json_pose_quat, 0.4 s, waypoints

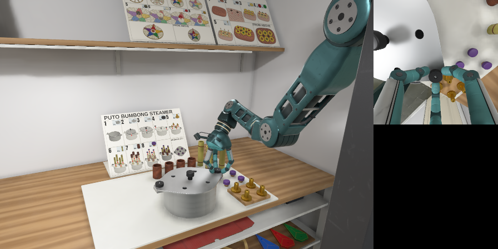R 480 187 127, 0 1 -100, 54 -84 0, 31, tips 0 -23 151, 20 11 151, -22 12 152. Base. Camera -419 351 573, 96 -4 -28, -4 -100 2
{"arm": {"position": [0.480, 0.187, 0.127], "rotation": [0.002, -0.959, -0.283, -0.003], "gripper": 0.031, "thumb": [0.000, -0.023, 0.151], "index": [0.020, 0.011, 0.151], "middle": [-0.022, 0.012, 0.152]}, "base": [0.000, 0.000, 0.000]}

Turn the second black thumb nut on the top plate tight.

{"arm": {"position": [0.481, 0.186, 0.127], "rotation": [-0.001, -0.965, -0.264, 0.002], "gripper": 0.009, "thumb": [0.000, -0.008, 0.145], "index": [0.000, 0.000, 0.141], "middle": [-0.001, 0.001, 0.141]}}
